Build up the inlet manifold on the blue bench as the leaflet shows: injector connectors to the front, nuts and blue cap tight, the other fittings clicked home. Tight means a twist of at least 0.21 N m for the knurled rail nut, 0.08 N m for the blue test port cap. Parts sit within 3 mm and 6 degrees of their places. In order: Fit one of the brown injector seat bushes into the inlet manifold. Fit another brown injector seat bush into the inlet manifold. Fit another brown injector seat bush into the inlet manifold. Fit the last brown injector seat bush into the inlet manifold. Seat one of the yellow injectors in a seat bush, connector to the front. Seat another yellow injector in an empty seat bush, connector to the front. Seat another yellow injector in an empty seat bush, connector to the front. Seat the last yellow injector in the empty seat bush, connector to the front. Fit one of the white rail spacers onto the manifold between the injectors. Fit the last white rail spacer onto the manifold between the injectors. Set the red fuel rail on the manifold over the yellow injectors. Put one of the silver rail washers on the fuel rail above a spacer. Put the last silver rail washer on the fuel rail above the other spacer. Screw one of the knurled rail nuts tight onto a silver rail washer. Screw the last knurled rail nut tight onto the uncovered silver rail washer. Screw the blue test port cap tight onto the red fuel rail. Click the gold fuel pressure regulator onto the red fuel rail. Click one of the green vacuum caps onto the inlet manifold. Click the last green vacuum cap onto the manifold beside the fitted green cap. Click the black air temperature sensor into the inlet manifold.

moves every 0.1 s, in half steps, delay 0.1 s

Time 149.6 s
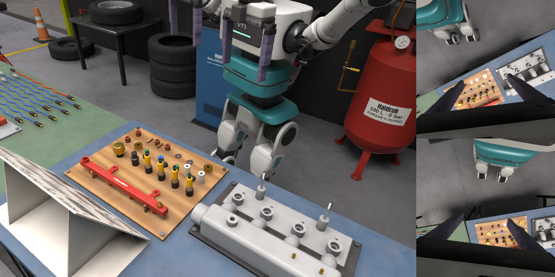C536 R485579501500600500562500422128e460525571 L529577435500600500562500422128e603521439

hold
B505500500
B518500500
B532500500
B538500500
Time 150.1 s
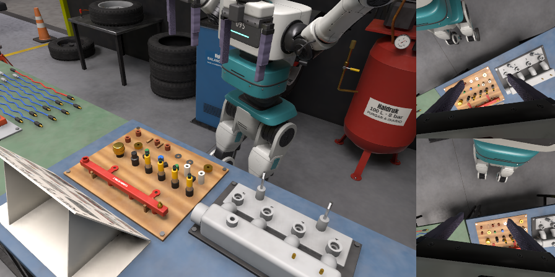C536 R477579495500600500562500422128e455524567 L522577430500600500562500422128e598521435

B532500500
B518500500
B510500507
B518500523
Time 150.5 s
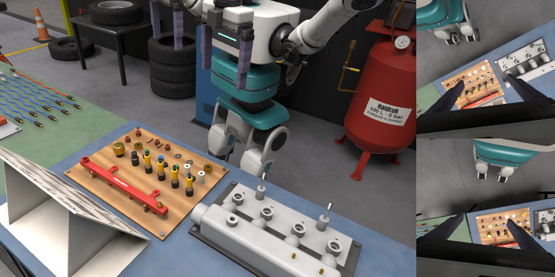C536 R471579490500600500563500422128e447525560 L517577424500600500563500422128e590521429

B533501540
L494506491 B544502550
R496504491 B546502550
B538502541
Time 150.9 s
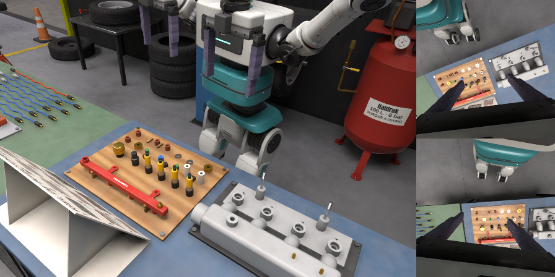C536 R466579464500600500574500432128e432525534 L520577407500600500574500432128e593521424

B521501524
R501498506
hold
hold
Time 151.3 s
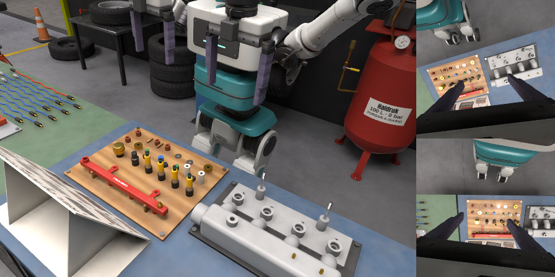C536 R466579461500600500575500434128e429525525 L522577405500600500575500434128e594521422

hold
L497502496
hold
hold
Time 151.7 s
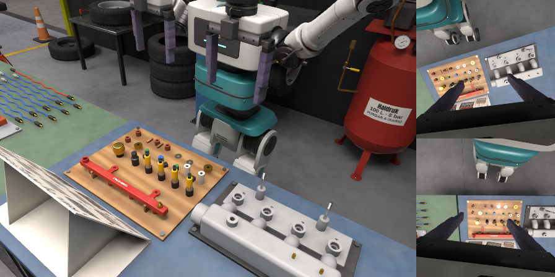C536 R465579461500600500575500434128e429525525 L522577405500600500575500434128e594521422

R500500502
R500500500
hold
R491502508
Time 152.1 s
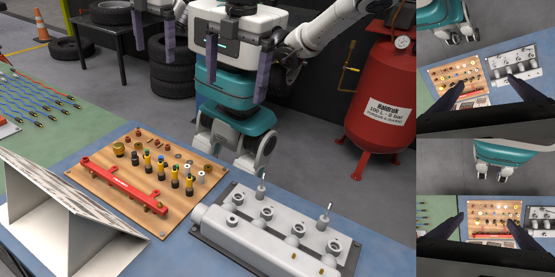C536 R465579461500600500575500434128e429525525 L522577405500600500575500434128e594521422

R478504523500502500500
R459504541500504500500
R442504556500506500500
R430506569500508500500e460520579
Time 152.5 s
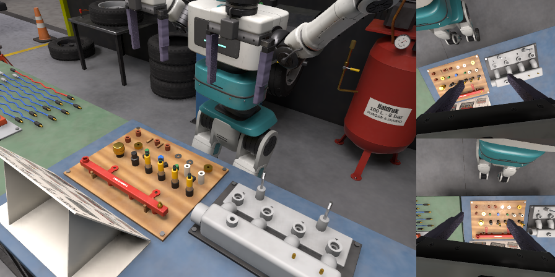C536 R455580471500600499573500432128e422527535 L522577405500600500575500434128e594521422

R423508574502508500500e464524586
R421508576502508500500e468530586
R423508576502508502500e472534585
R423508574500508502500e477538582
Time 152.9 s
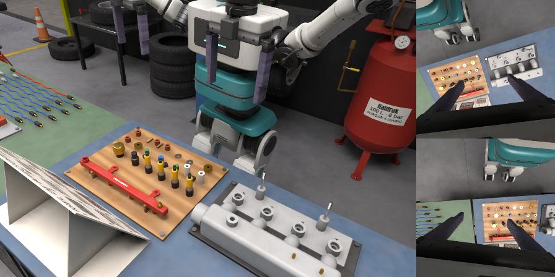C536 R438582488500600499569499427128e415534554 L521577405500600500575500434128e594521422

R421508574500508500500e483542583
R421508576502508500500e490542575
R423506576502508502500e495542568
R423506574502508502500e498544565
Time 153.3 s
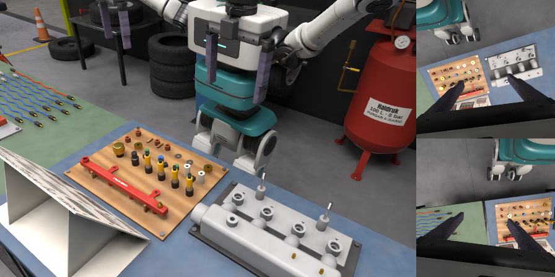C536 R423583502501600499565499424128e412544572 L521577405500600500575500434128e594521422

R423508574502508502500e502544561
R421508576502508502500e509534559
R421506576502508502500e518520560
R423506574500508502500e522508553
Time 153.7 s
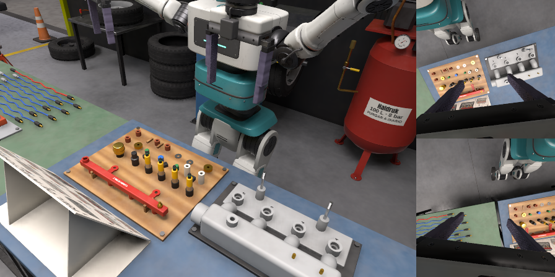C536 R406585519501600500560499420128e414552586 L521577405500600500575500434128e594521422

R426506569500508502500e526502548
R436506559502506502500e521498535
R451502544502504502500e512500520
R470500526e509498513
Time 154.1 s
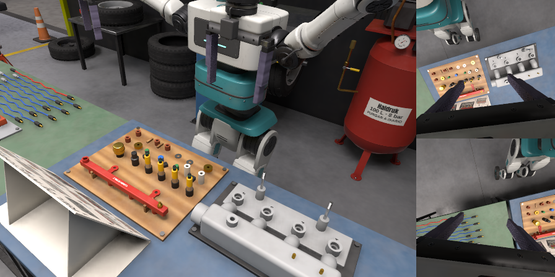C536 R391586532501600499556499417128e418553594 L521577405500600500575500434128e594521422

R488500511
R496498503500502502500
hold
hold
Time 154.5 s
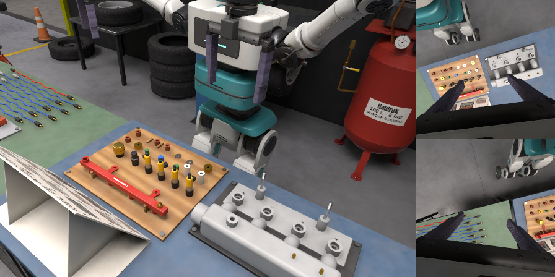C536 R390586533500600500556499417128e419553594 L522577405500600500575500434128e594521422

hold
L504498497
L509496494498498500500
L517496491498494502500
L524494487498494502500e526502509
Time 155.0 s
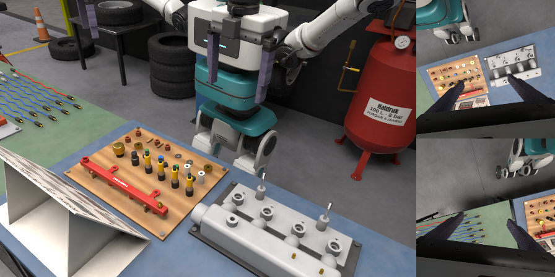C536 R390586533500600500556500417128e419553594 L523576404499600499577500436128e596522423

L531492484499492504500e531502514
L537490483497490505500e538506515
L542490484497490505500e541510514
L548492483499490506500e546514516
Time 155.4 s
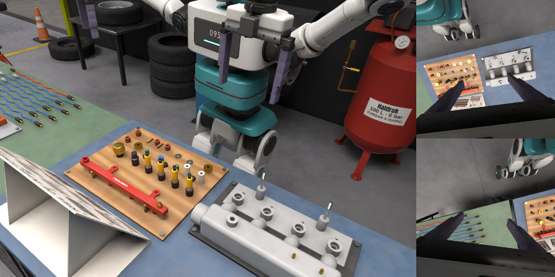C536 R390586533500600500556500417128e419553594 L531574400496600497581502441128e604523426

L552496482499490506500e550518517
L554498483500488508500e552522516
L554500485500488508500e552528516
L553506488502490510500e552536516
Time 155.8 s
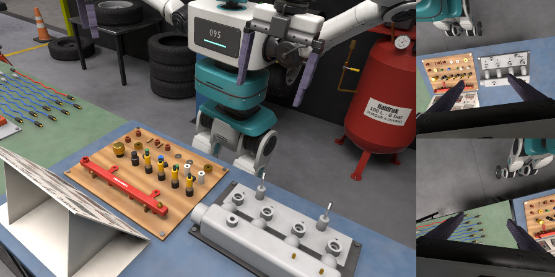C536 R390586533500600500556500417128e419552594 L543574396489599496585508448128e616529429

L549512491504492511500e552542514
L546516495504494511500e549548511
L540522498504496511500e544552508
L531526502507498513500e540556505
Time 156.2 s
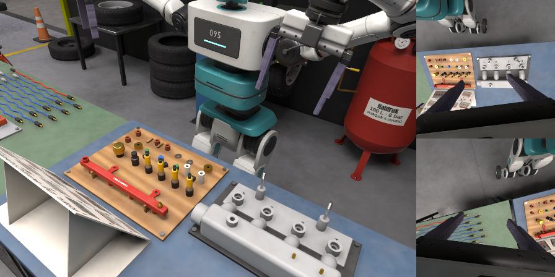C536 R391586533500600500556500417128e419553594 L553577395479598499586518453128e627540432

L522530506507500513500e533560500
L510534508507504513500e525564493
L498538509509504513500e515568485
L485544509512502512500e503572475
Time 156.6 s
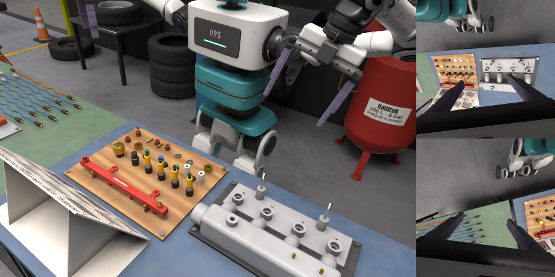C536 R391586533500600500556499417128e419552594 L555585397468595505583530453128e633555430

L469550510519500513500e491580463
R500500498 L451552511522498510500e477576454
L436550516522498506500e459572445
Re500502500 L425546523521502502500e446566441
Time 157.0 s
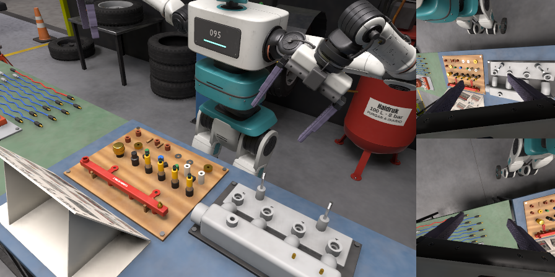C536 R390586533500600500556500417128e419552594 L543597400461590521580544460128e628572421

L418536528516504499500e436552441
L413526533511508496500e421534440
L416524539509510492500e423520448
L422518540502510489500e422504454
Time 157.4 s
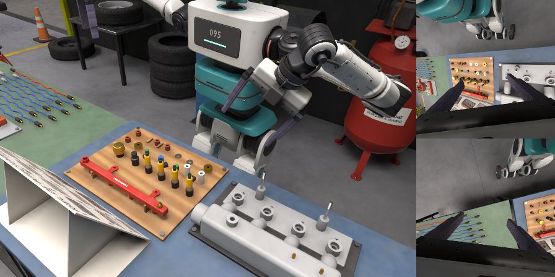C536 R390586533500600500556500417128e419553594 L525603408467589530580543458128e612580408

L426512541498510488500e419494459
L435508541493510487500e418482465
L442506538489510486500e423474472
L450506534487506484500e426468478
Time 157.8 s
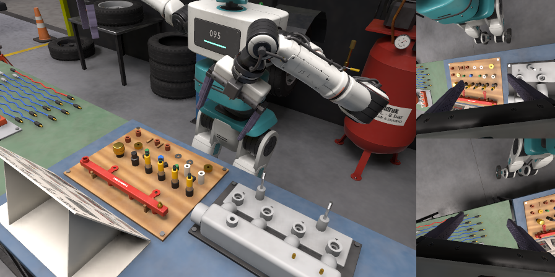C536 R390586533500600500556500417128e419553594 L512605415478594527581533451128e593577400

Re500498500 L457506531485504485500e430462485
L462504526483504485500e435460490
L469502520483502487500e440462495
L474502515484500489500e451462499
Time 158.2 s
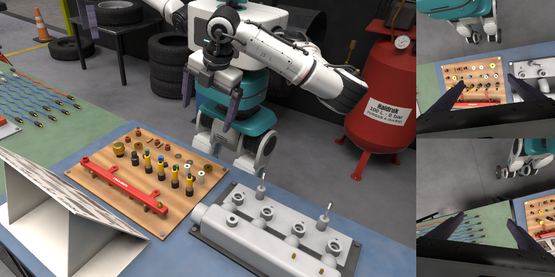C536 R390586533500600500556500417128e419552594 L503606421492599514583514446128e578568397

L482504512484500489500e456464502
L485502507484500491500e464464505
L489500504487500494500e473472505
L493500503489498496500e480480504
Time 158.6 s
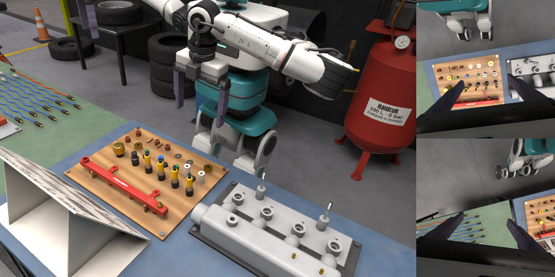C536 R390586533500600500556500417128e419552594 L500606423498600504583504445128e570561398

L494500501493498497500e486488503
L496500501496500499500
hold
hold
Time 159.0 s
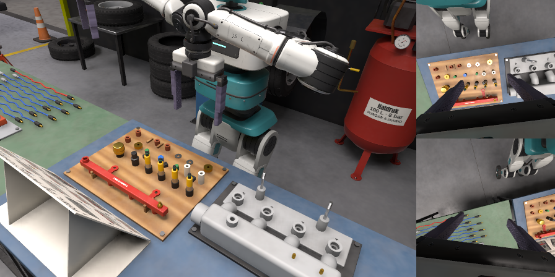C536 R390586533500600500556500417128e419552594 L499606423500600500584500445128e568559398

hold
L490494510e491484504
L478492525502500500460e478466510
L459508541500500498460e455476511
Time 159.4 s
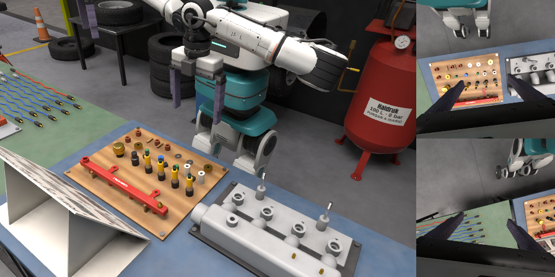C536 R391586533500600500556500417128e419552594 L496605427500600500584500445128e566555399

L445528553500500500460e435496511
L439538563e425502514
L437540565500500502460
L439548563500500502460
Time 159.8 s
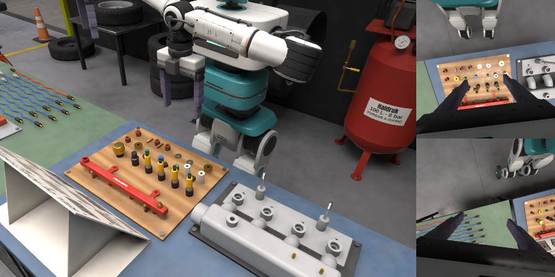C536 R390586533500600500556500417128e419552594 L484613438501600500584499445088e549555403

L444556558500500502460
L456564545502500502460
L466568533502500502460
L479574520500500502465
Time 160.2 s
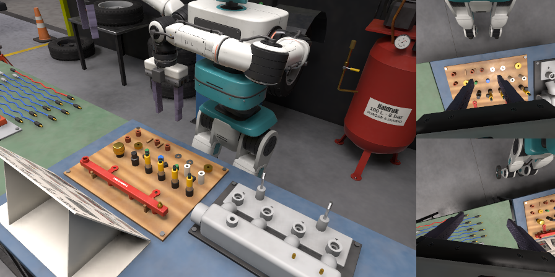C536 R390586533500600500556500417128e419552594 L474626449501600501584500446048e536561407

L488578512
L495578507e488534502
L498576502500500500500
L500562500
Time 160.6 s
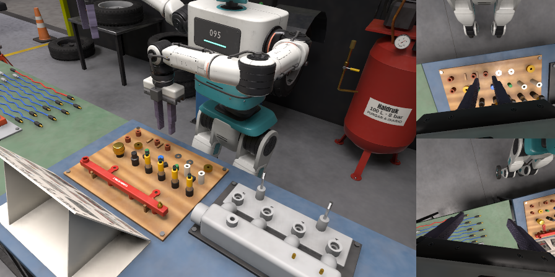C536 R390586533500600500556500417128e419552594 L473644450501600500584499445034e533569407

L502546500
L502524500
hold
hold
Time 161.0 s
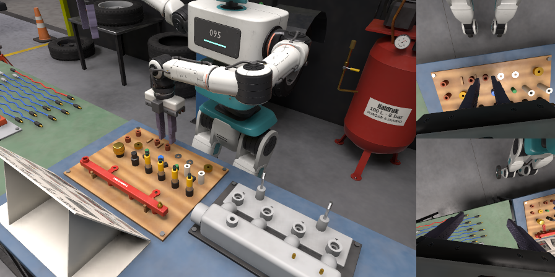C536 R390586533500600500556500417128e419552594 L473650450500600500584500445034e533573407

hold
L498514500
L498530500
L500534500
L500528498
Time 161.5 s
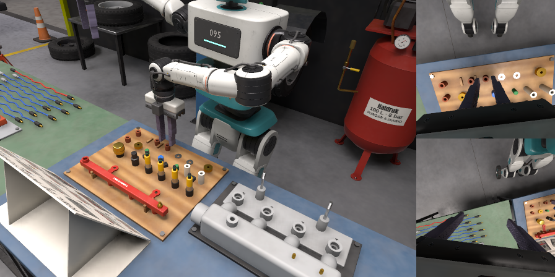C536 R390586533500600500556500417128e419552594 L473655450501600500584500445034e533575407

L500516500
hold
hold
L500500500500500500466
